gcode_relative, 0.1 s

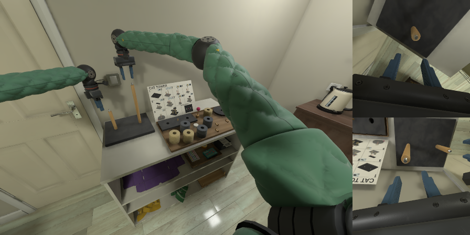R 993 -36 1243, 1 2 -100, -34 94 1, 44. L 933 168 1090, -1 0 -100, -90 -43 1, 44. Base. Head -22 34. Camera 151 -31 1466, 76 -31 -57, -38 -93 1

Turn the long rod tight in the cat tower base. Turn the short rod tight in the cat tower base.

T1 G91 G1 X0.3 Y-0.2 Z0.0 A-0.1 B0.1 C0.9 S44.4
T2 G91 G1 X0.4 Y-1.2 Z-1.2
